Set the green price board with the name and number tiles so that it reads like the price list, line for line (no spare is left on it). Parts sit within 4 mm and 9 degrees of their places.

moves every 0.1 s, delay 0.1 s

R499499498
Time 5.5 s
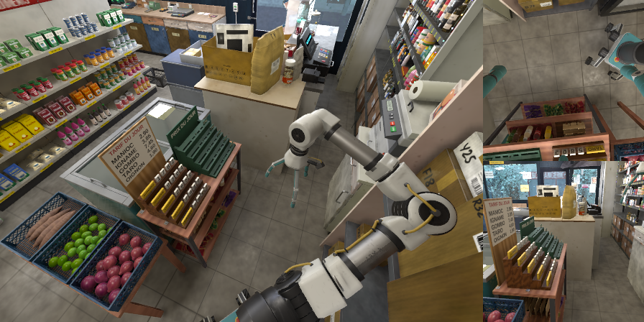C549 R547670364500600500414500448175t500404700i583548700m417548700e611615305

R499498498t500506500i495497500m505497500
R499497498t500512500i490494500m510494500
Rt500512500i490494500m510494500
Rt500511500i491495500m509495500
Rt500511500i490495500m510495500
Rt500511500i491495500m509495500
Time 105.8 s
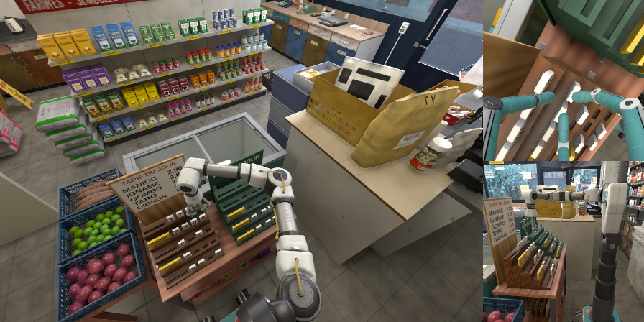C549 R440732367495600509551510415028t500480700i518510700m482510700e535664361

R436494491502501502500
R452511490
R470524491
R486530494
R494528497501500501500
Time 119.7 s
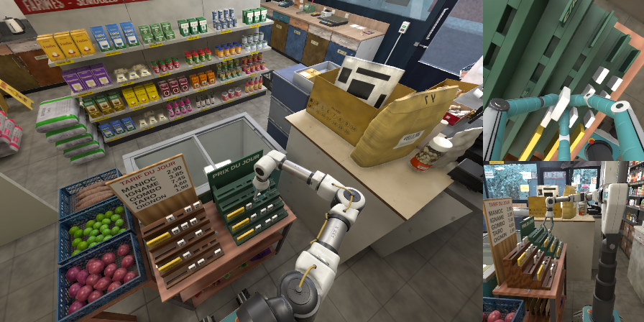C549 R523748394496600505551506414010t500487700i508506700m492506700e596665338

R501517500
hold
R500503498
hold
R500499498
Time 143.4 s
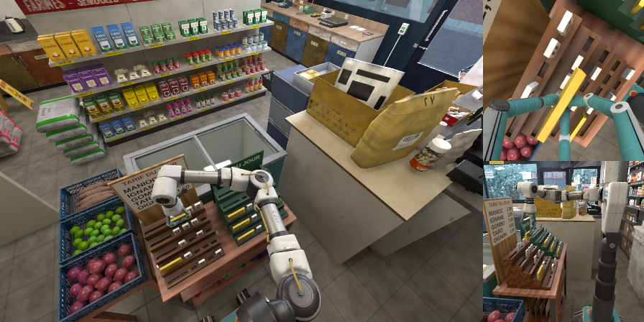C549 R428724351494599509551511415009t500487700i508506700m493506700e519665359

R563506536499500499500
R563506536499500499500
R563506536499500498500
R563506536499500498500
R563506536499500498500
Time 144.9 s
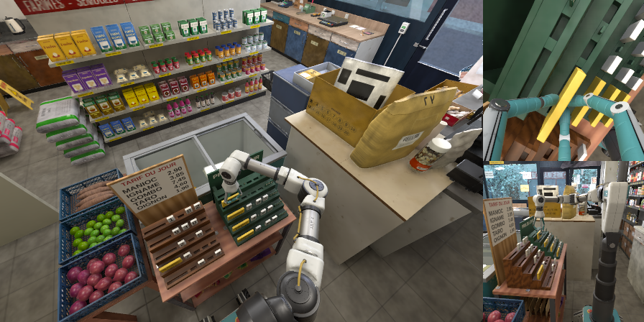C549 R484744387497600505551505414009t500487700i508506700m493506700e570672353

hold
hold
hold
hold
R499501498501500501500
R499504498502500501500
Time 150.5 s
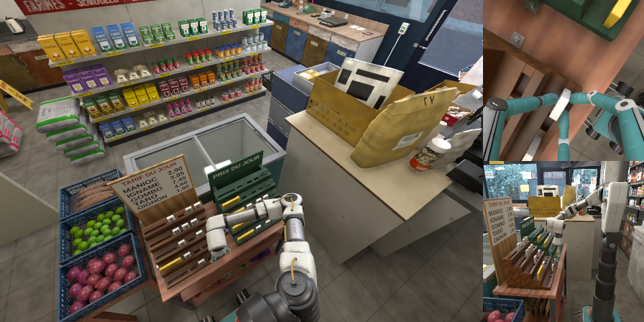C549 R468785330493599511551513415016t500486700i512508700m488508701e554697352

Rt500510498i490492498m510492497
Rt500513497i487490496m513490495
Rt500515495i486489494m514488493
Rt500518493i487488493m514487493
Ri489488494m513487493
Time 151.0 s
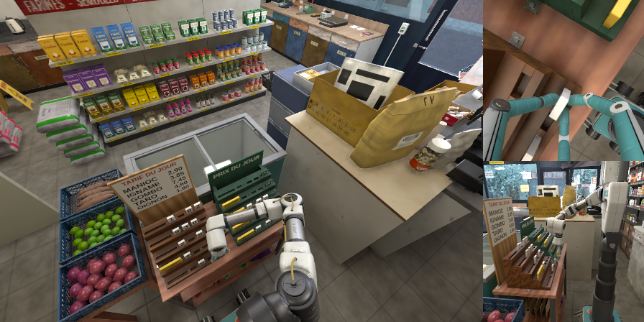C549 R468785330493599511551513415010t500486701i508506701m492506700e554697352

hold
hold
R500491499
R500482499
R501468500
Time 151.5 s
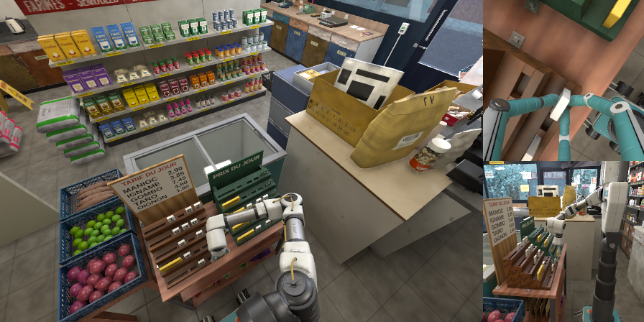C549 R468785330493599511551513415009t500487700i508506701m492506700e554697352

R504456501
R511446507499500500500
R518442516e528466504
R524446530499500499500e538461502
R528453542
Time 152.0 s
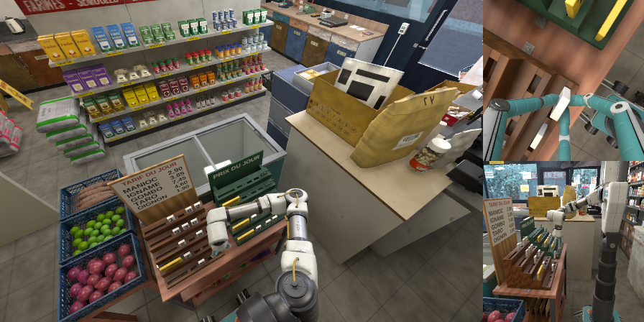C549 R471766333493599510551513415009t500487700i508506701m492506700e562685354

R529460551499500499500
R529464556498500499500
R529466557
R529466558499500499500
R529466558499500499500
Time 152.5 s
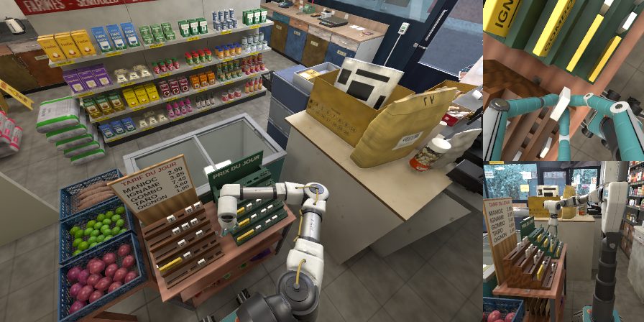C549 R483751354494599508551510415009t500487700i508506701m492506700e576674351

R529465558499500499500
R529466558
R529466559499500499500
R530468558
R529472558499500499500
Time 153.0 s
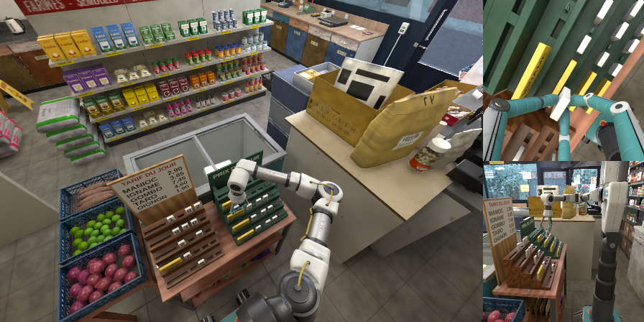C549 R493740375495600507551508414009t500487700i508506701m492506700e582669348

R525488554
R519506548
R512522535
R506530521
R502530509e497506501
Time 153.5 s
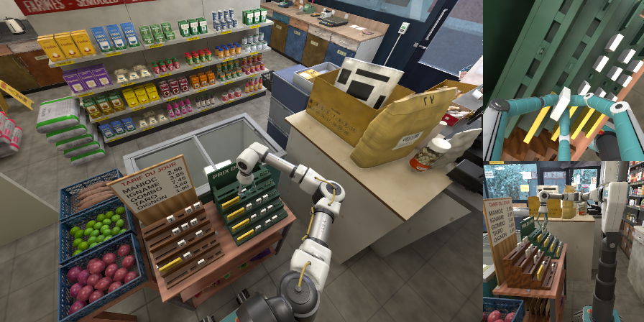C549 R502737396496600505551506414009t500487700i508506701m492506700e582668348

R500525503
R500516500
hold
hold
hold
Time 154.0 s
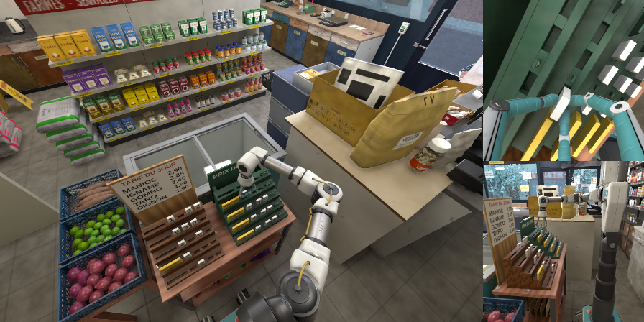C549 R503746398496600505551507414009t500487700i508506701m492506700e582670348

hold
R499502498501500500500
R499504498502500499500
R500505498
R500504498
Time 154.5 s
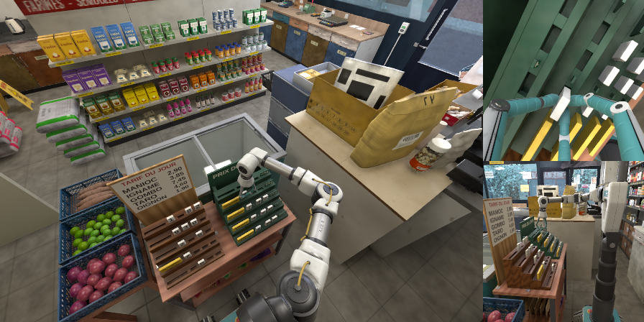C549 R503748398497600507551508414009t500487700i508506701m492506700e582670348

R500504498
R500504499
R500506499
R499507499
R499507498
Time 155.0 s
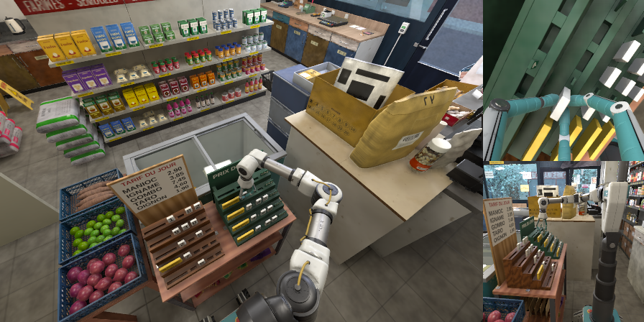C549 R503750399497600507551508414009t500487700i508506701m492506700e582671348

R499507498
hold
hold
hold
hold
Rt500502499i500498499m500499499
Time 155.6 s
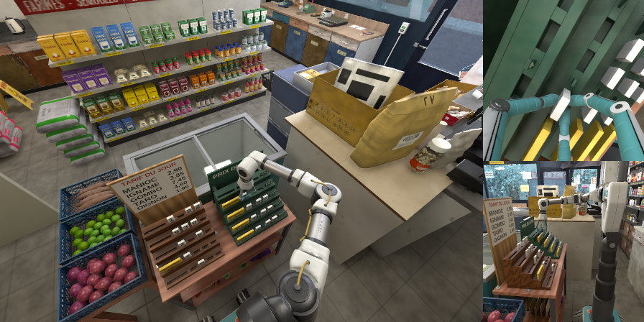C549 R503752398497600507551508414010t500486700i508506701m492506700e581672348

Rt500501500i500499500m500499500
Rt500500499i499500500m499500500
Rt500499500i501500500
Ri501500500m499500500
Rt500498500i502501500m498501500
Rt500496499i506503499m494503499
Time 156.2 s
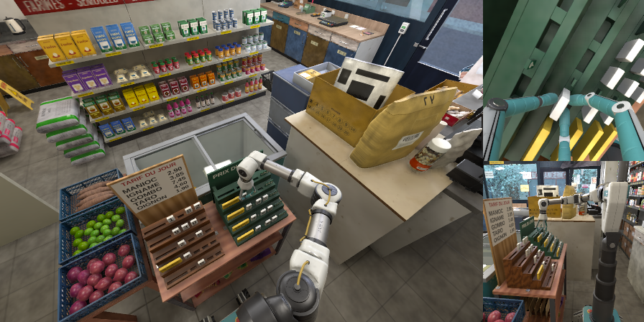C549 R503752398497600507551508414015t500484700i510508701m490508700e581672348

R500497499t500493499i509504499m492504499
R500489499t500496500i507502499m494502500
R499478498t500499500i503500499
R493466494t500502500
R484458489
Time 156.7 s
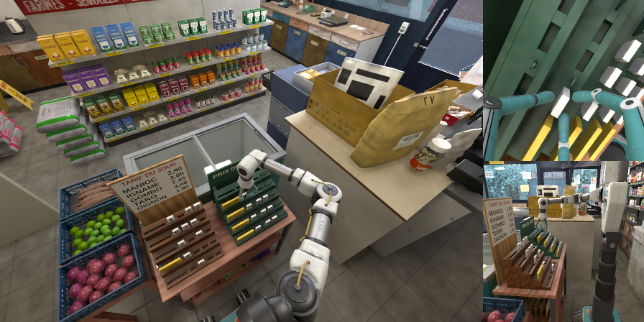C549 R502748398497600507551508414029t500479700i518510699m482511700e581670348

R469461480t500501500
R455468474501500501500
R444477471
R438482472
R435486473501500501500
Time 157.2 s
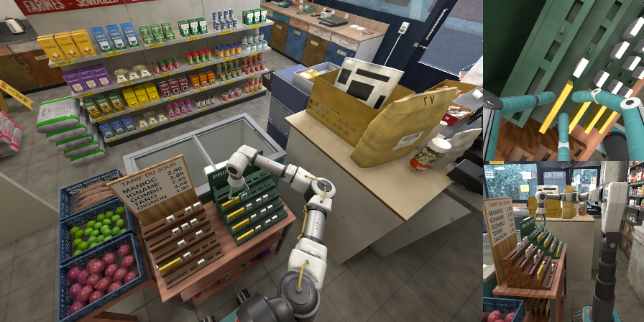C549 R488736391496600508551509414028t500480700i518510699m482511700e575669352

R434487474
R434487475501500501500e449498515
R434487475501500501500e447496513
R434488474501500501500
R434488474
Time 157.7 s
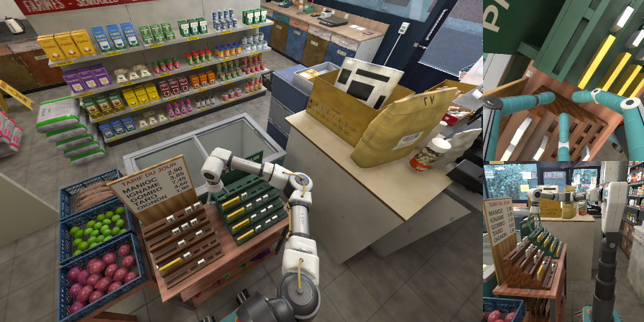C549 R462732381495599509551510415028t500480700i518510699m482511700e555669358

R433490476501500501500
R434492478
R438499480502500502500
R447509481
R462521485
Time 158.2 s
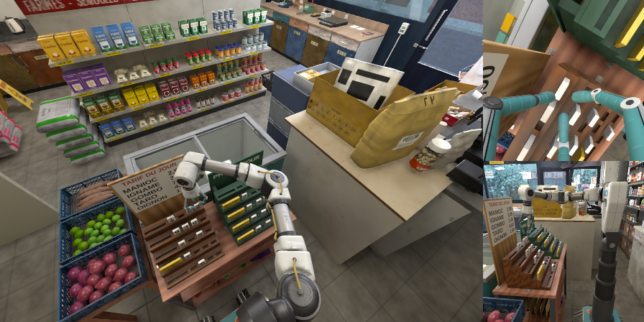C549 R435730372494599510551512415028t500480700i518510699m482511700e528668360

R477529490
R489530494
R496526496
R499518498
hold
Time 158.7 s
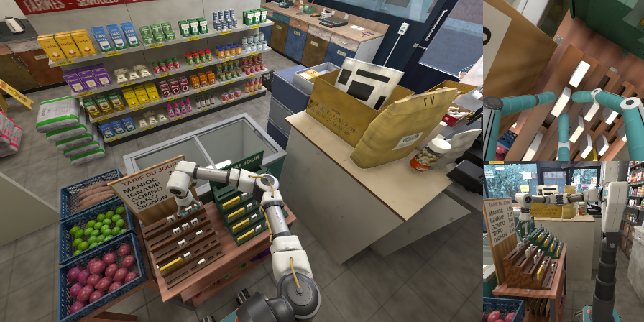C549 R430740370493599511551513415028t500480700i518510699m482511700e524672359

hold
R500500498
hold
hold
hold
Rt500509500i491495501m510494500
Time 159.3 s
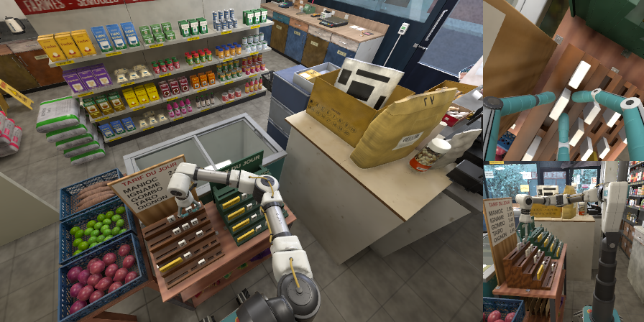C549 R430742370493599511551513415028t500480700i518510699m482511700e524674359

hold
Rt500507500i491495500
Rt500506499i492495498m507495498
Rt500510498i489492497m510493497
Rt500513496i487490495m512490495
Rt500515495i486488494m513489494
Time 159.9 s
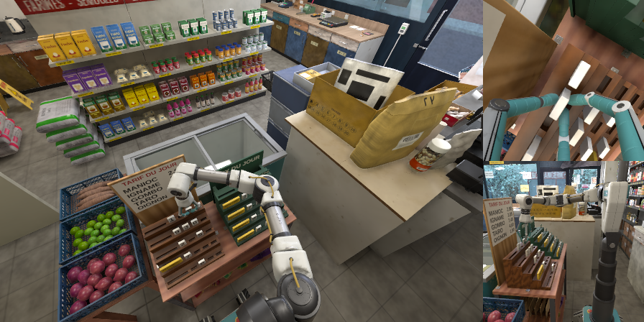C549 R430742370493599511551513415011t500486701i509506701m491506701e524674359

Rt500518494i486487493m513488493
Rt500519493i487487493m513487493
hold
hold
R500491499
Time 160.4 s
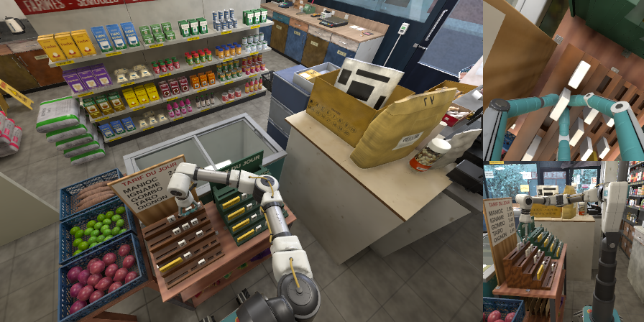C549 R430742370493599511551513415010t500487700i508506700m492506700e524674359

R500482498
R502467496
R505455493
R512444489
R519439486499500499500
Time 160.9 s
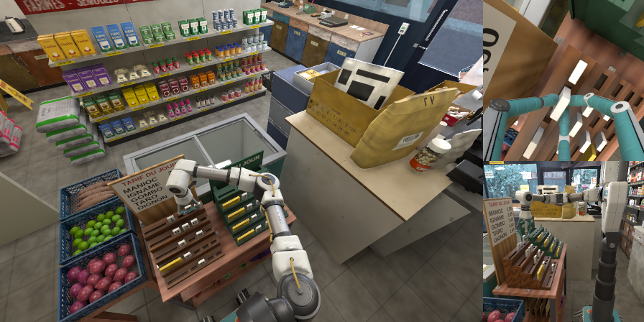C549 R431732369493599511551513415010t500487700i508506700m492506700e525668360

R528439493
R538446504
R549465515499500499500
R559485522
R565501525498500499500
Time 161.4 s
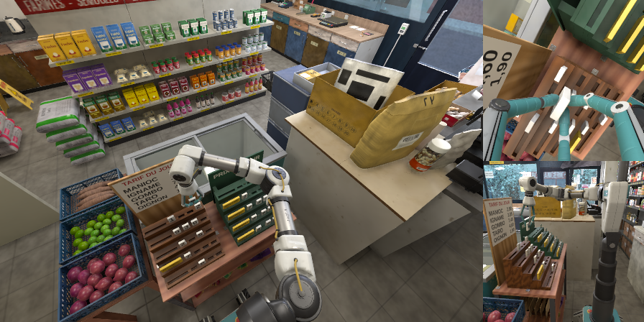C549 R442713369493599510551512415010t500487700i508506700m492506700e534661361

R567509526
R567513526
R567514526499500498500
R567514526
R567515526499500499500
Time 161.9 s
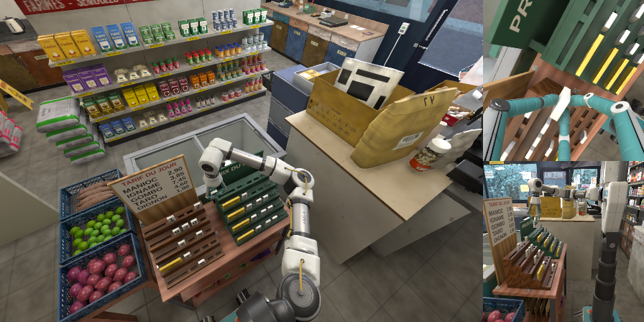C549 R468715380494599509551510415010t500487700i508506700m492506700e557663358

R567514526499500499500
R568514526499500499500
R568514526
R567515526499500499500
R566519526
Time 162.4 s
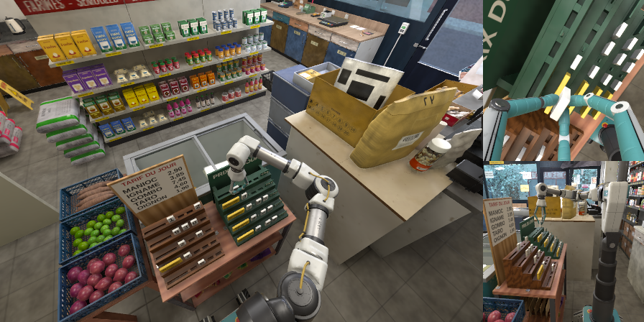C549 R494722391495600507551509414010t500487700i508506700m492506700e578665351

R561524526
R547532527e523502485
R531538529500500499500
R515541524
R505540518
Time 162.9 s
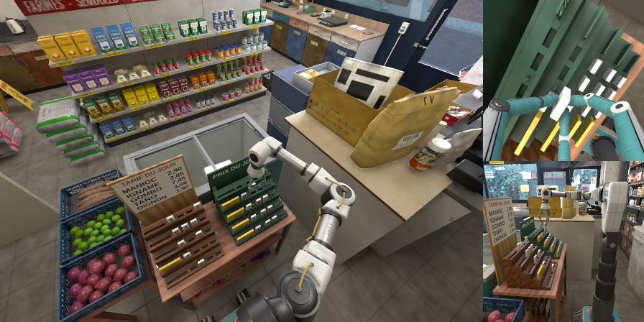C549 R516734403496600505551507414010t500487700i508506700m492506700e588666344

R501534509
R500526503
R500516500
hold
hold
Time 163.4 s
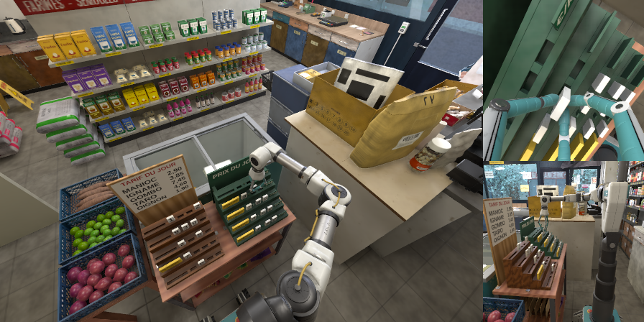C549 R517746407496600505551507414010t500487700i508506700m492506700e587669345

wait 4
R499498498
hold
R499497498
hold
hold
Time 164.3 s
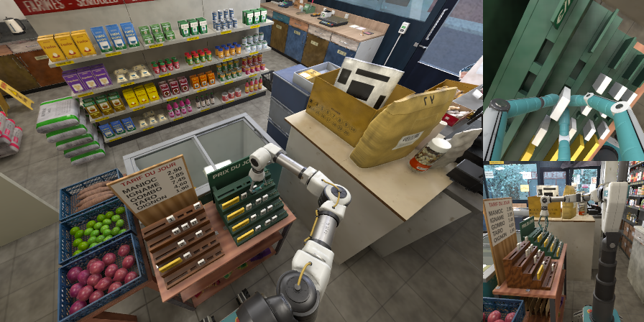C549 R517746407496600506551507414010t500487700i508506700m492506700e587669344

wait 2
R500502499
R500505499501499501500
R500507498
R500505498
R500504498
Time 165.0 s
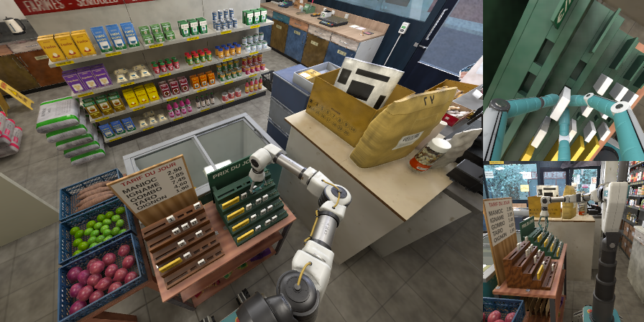C549 R517748407495600506552508415010t500487700i508506700m492506700e588670344

R500504498
R500505498
R500506498
R499507498
R499507499
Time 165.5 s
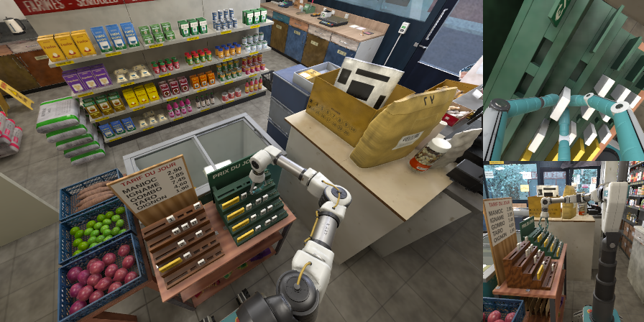C549 R517750407495600506552508415010t500487700i508506700m492506700e588670344

R499505499
hold
hold
hold
hold
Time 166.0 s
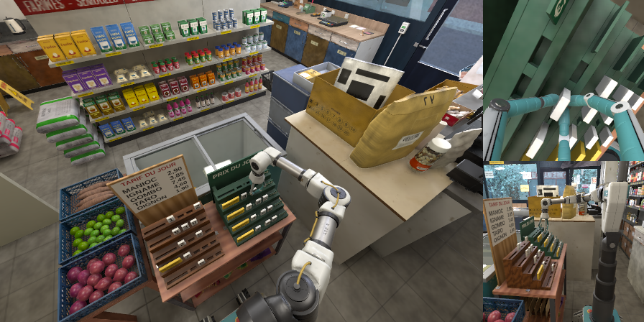C549 R517752407495600506552508415010t500487700i508506700m492506700e588671344

Rt500501500i500499500m500499500
Rt500500501i500500501m500500501
Rt500499500i501500500m499500500
Rt500499499i501500499m499500499
Rt500499499i502500499m498500499
Rt500498500i502501500m498501500
